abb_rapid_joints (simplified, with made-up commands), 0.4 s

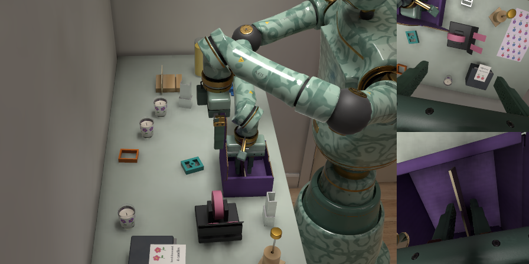R joints 88 -10 -105 77 -123 89 -25, 396 120 39, 0 1 -100, 100 -4 0, 25. L joints 135 46 -110 83 159 -126 79, 506 311 375, 0 0 -100, 0 100 0, 110. Torso joints 323. Base. Camera 616 1246 1170, -6 -76 -65, -100 7 0
T_ROB_R: MoveAbsJ [88.0,-10.2,-104.9,77.2,-122.6,89.1,-24.8], v10, fine, tool0;
T_ROB_R: g_MoveTo 25.1;
T_ROB_L: MoveAbsJ [135.3,46.3,-110.4,83.3,158.7,-125.9,79.2], v10, fine, tool0;
T_ROB_L: g_MoveTo 110.0;
Set_torso [322.7];
Set_base [0.0,0.0,0.0];

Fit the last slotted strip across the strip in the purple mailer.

T_ROB_R: MoveAbsJ [91.4,-9.4,-103.2,80.7,-121.2,91.5,-23.9], v80, fine, tool0;
Set_base [0.0,0.1,0.0];
